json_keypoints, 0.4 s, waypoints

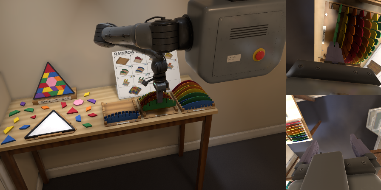R 465 -437 411, 0 0 -100, 0 -100 0, 94. L 340 175 78, -1 0 -100, 100 -1 -1, 1. Base. Camera -777 505 840, 83 -18 -53, -23 -97 -4
{"right": {"points": [465.1, -437.2, 531.3, 465.1, -380.2, 411.3, 465.1, -494.2, 411.3]}, "left": {"points": [340.7, 175.1, 198.2, 350.6, 174.7, 78.1, 329.4, 175.0, 78.2]}, "base": [0.0, 0.0, 0.000]}

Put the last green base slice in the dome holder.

{"right": {"points": [465.4, -437.1, 531.1, 465.4, -380.1, 411.1, 465.4, -494.1, 411.1]}, "left": {"points": [339.5, 175.7, 178.2, 349.9, 175.3, 58.2, 329.6, 175.7, 58.2]}, "base": [-0.1, 0.2, 0.000]}
